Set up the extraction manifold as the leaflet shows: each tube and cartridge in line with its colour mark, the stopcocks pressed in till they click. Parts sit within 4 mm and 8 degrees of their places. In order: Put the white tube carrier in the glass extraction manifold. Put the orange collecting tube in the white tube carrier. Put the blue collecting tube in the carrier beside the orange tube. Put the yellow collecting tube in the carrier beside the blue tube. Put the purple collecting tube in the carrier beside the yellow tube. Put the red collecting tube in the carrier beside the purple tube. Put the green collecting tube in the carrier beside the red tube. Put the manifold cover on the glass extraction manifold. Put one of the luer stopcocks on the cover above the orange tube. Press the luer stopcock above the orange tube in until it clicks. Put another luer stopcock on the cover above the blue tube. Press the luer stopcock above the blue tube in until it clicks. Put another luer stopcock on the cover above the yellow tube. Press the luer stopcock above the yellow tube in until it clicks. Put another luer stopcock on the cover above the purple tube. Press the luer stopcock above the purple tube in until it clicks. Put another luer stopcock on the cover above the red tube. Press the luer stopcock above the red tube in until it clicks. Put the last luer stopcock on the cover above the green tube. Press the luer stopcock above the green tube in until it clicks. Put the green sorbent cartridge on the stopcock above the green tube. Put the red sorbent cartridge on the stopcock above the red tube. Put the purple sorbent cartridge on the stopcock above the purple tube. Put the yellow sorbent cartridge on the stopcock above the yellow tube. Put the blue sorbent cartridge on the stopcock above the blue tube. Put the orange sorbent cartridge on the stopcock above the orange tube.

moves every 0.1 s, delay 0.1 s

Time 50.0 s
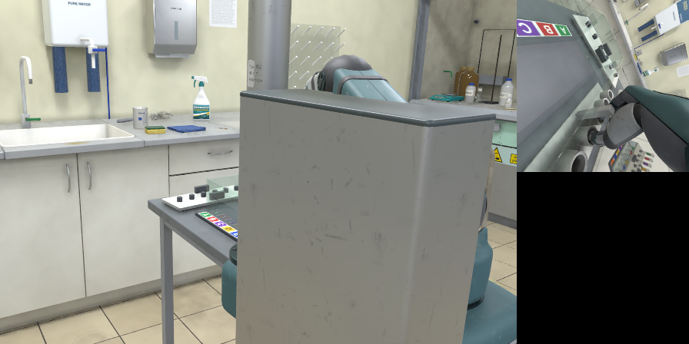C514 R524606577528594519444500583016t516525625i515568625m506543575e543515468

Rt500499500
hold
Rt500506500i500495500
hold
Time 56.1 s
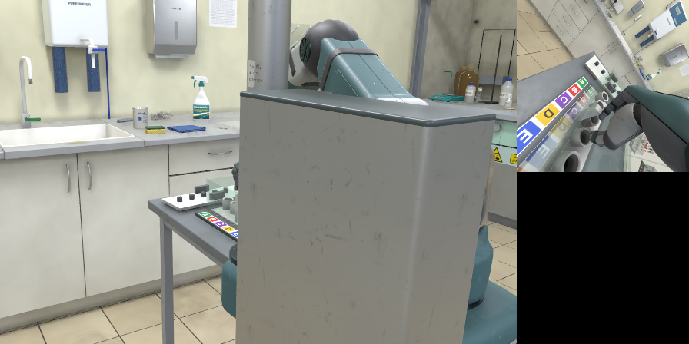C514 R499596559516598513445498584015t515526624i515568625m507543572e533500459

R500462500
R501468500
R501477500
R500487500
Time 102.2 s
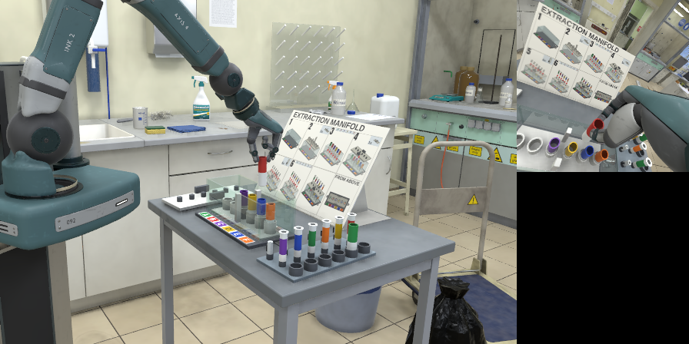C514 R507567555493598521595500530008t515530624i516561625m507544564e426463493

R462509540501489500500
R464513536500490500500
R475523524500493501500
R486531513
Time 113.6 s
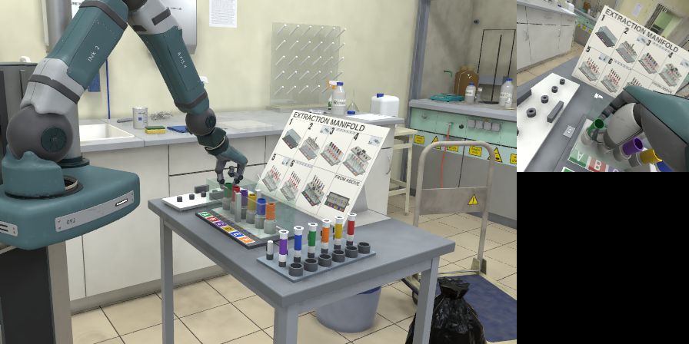C514 R485593581487596523588501547009t515530624i515562625m506544563e434472513

Rt500492500i500509500m500501504
Rt500494500m500499504
Rt500497500m500500506
Ri500501500m500500506
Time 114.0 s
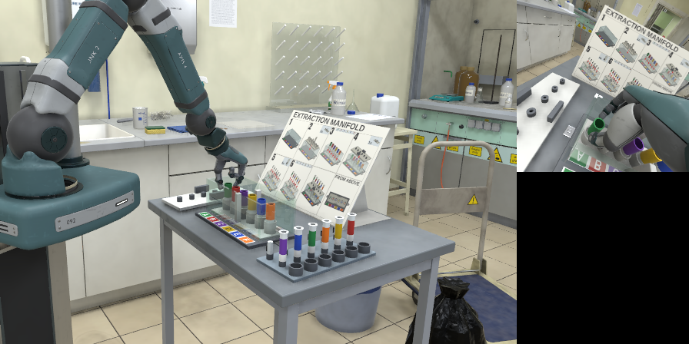C514 R485594581486596523588501547020t515523624i515570625m506545566e434472513

Rm500500506
R500498500m500499505
R500491500
R500483500
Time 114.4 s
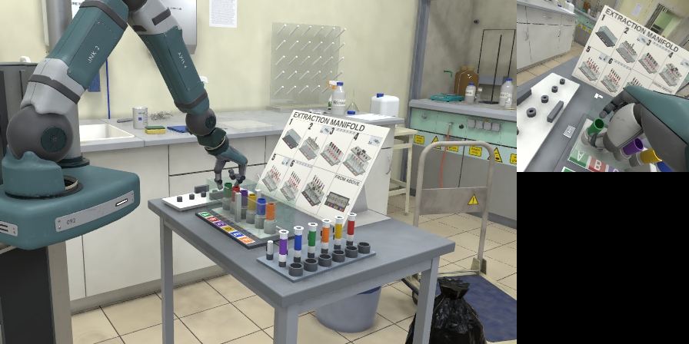C514 R485593581486596523588501548021t515522624i515572625m506544573e434472513

R500479500
R500480499
R500487500
hold
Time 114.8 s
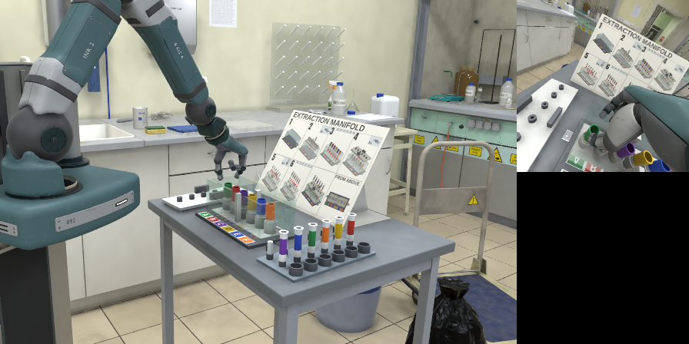C514 R485586581487596524588501547021t515522624i515572625m506543574e430469509

hold
hold
Rt500499500i500502500m500500501
Rt500492502i501510502m499501512
Rt500480502i504522502m498513534
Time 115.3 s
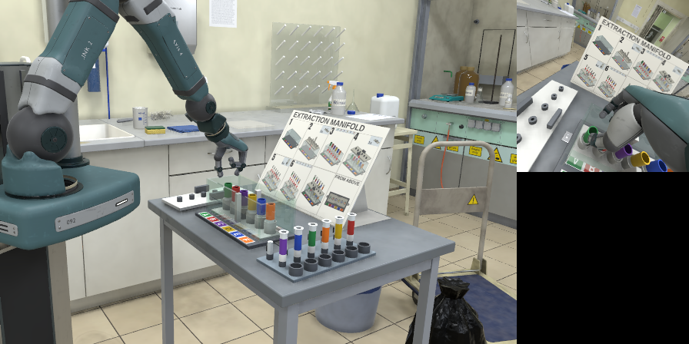C514 R485585581486596523588501548021t515522624i515572625m506543574e430468508

Rt501471500i504525500m498542547
Rt501474497i505521497m500555539
Ri506514497m502550519
Rm502529503
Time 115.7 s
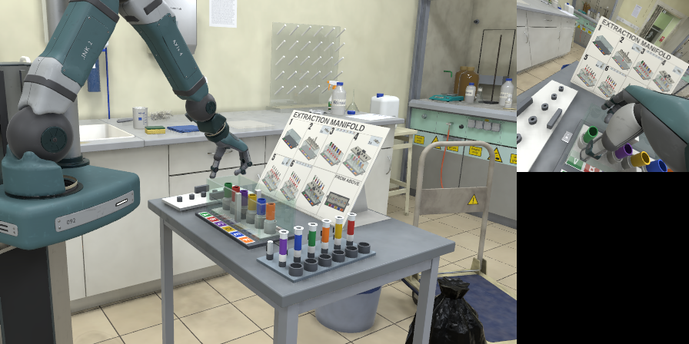C514 R485585581486596523588501548077t515495625i519598626m504576622e430468508

Rm501513499
hold
Rt500499500
Rt500503501i500498501m500497500
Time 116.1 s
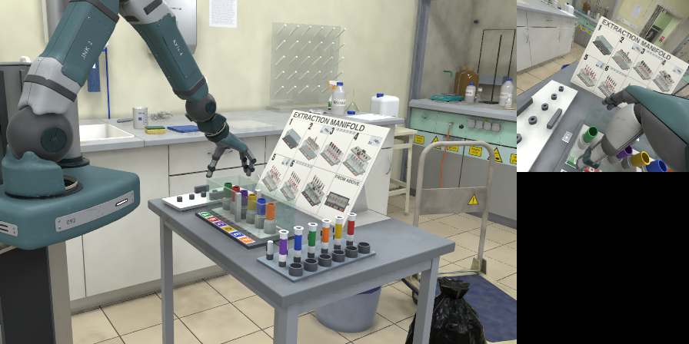C514 R485585581486596523588501548096t515488623i524606624m506606625e430468508

R500497501498498500500t500518502i500488501m500488500
R499493503496495499500t500517501m500488500
R497491507493491498500t500514500i500488500m500488500
R495493511491488498500t500510500i500490500m500488500
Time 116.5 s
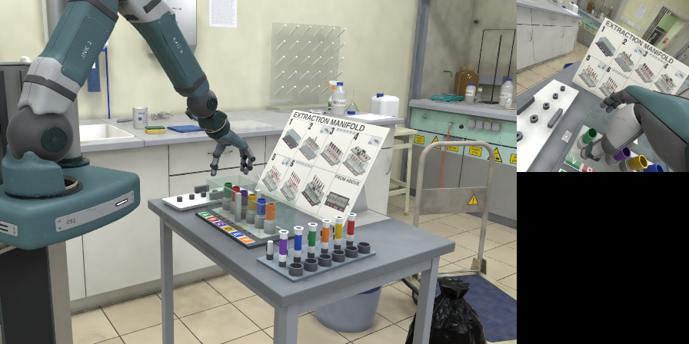C514 R485583581486597519586502552077t515503625i524594626m506595625e429468508

R494496515490485498500i500489500m500488500
R494499517489484498500t500507500i500498500m500498500
R493500517489484498500t500501500i500500499m500499500
R492502517490484498500t500501500i500499500m500499500
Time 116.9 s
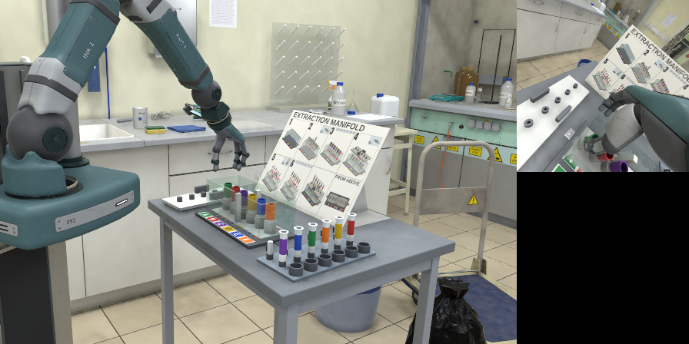C514 R483582587487599501573509568059t515512625i524586626m506585625e429469511

R492503517491483498500t500504500i500496500m500495500
R491504518491483498500t499500500i500499500m501500500
R491504518491483499500t500504500i500497500m500499500
R490504517491483499500t500498500i500499500
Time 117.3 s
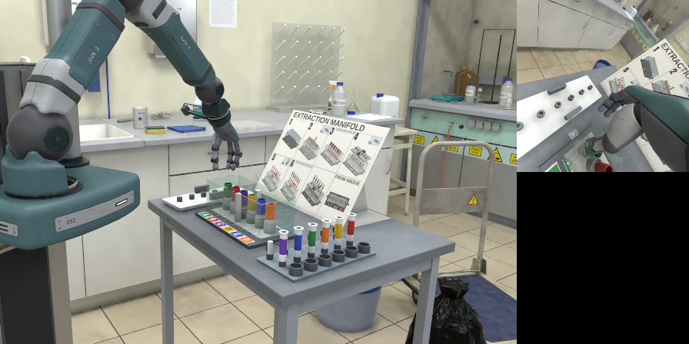C514 R480583593491598485555518582056t515513625i524584625m506583625e431473517

R490504517491483499500
R490504517492483499500m500499500
R489505517492483499500
R489505516492483499500
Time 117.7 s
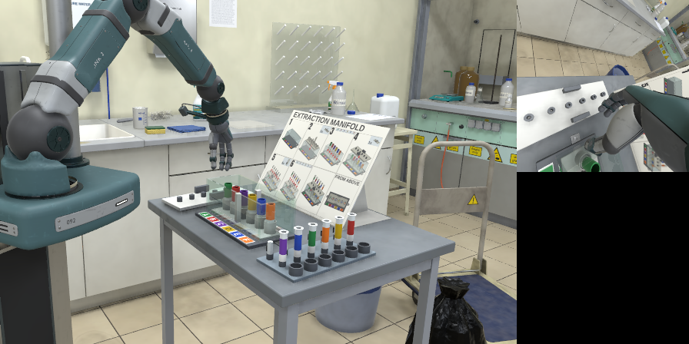C514 R476585600499596470533528590056t515512625i524582625m506583625e432478524

R489505516492482499500
R489504516492482499500
R488504516493482500500
R488504515493483500500
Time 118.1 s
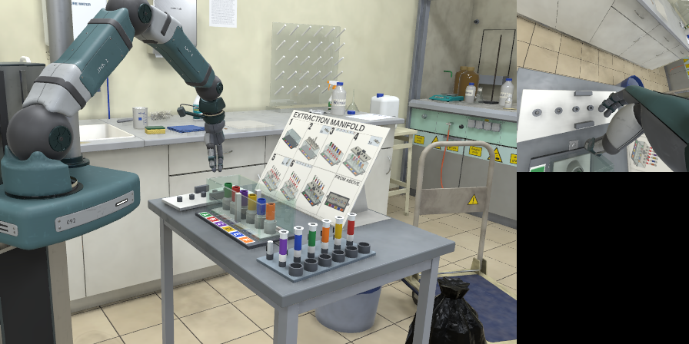C514 R472587606509591460510539592056t515512625i524582625m506583625e432484531

R488505515493482500500
R488505515493482500500
R487506515493482501500
R488506514493482501500
